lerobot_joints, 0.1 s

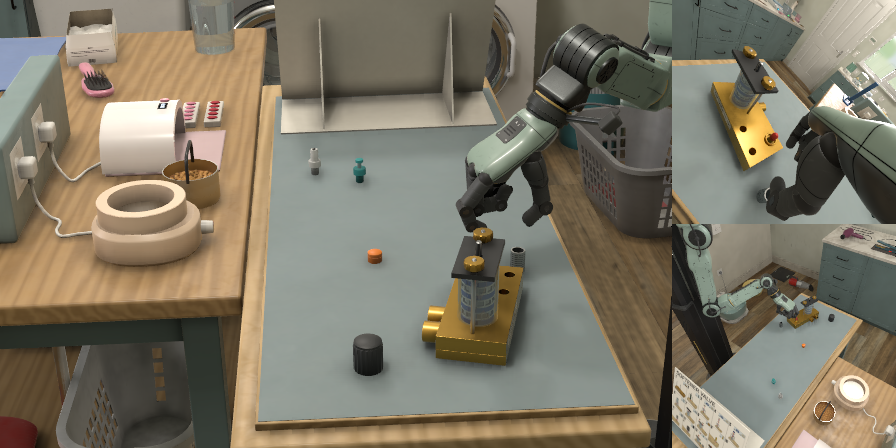R joints -34 -13 128 -21 -87 31, 419 160 99, -3 -4 -100, 100 -3 -3, 34, tips 21 20 134, 21 93 135, 8 52 90, -13 49 80. Torso joints 793. Base. Camera 1059 1447 808, -26 -86 -44, -95 31 -3
{"j1.pos": -34.4, "j2.pos": -12.8, "j3.pos": 128.1, "j4.pos": -21.5, "j5.pos": -86.8, "j6.pos": 30.7, "grip.pos": 29, "thumb_x.pos": 20.8, "thumb_y.pos": 19.7, "thumb_z.pos": 133.8, "index_x.pos": 20.7, "index_y.pos": 93.2, "index_z.pos": 135.5, "middle_x.pos": 8.3, "middle_y.pos": 52.1, "middle_z.pos": 89.5, "ring_x.pos": -13.3, "ring_y.pos": 48.7, "ring_z.pos": 79.8, "t1.pos": 792.6, "forward.pos": 0.0, "left.pos": 0.0, "turn_left.pos": 0.0}

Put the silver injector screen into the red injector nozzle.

{"j1.pos": -40.3, "j2.pos": -12.4, "j3.pos": 126.4, "j4.pos": -31.0, "j5.pos": -93.1, "j6.pos": 38.6, "grip.pos": 29, "thumb_x.pos": 20.9, "thumb_y.pos": 19.7, "thumb_z.pos": 133.7, "index_x.pos": 20.6, "index_y.pos": 93.1, "index_z.pos": 135.5, "middle_x.pos": 8.3, "middle_y.pos": 52.1, "middle_z.pos": 89.7, "ring_x.pos": -13.3, "ring_y.pos": 48.9, "ring_z.pos": 79.2, "t1.pos": 792.6, "forward.pos": 0.0, "left.pos": 0.0, "turn_left.pos": 0.0}
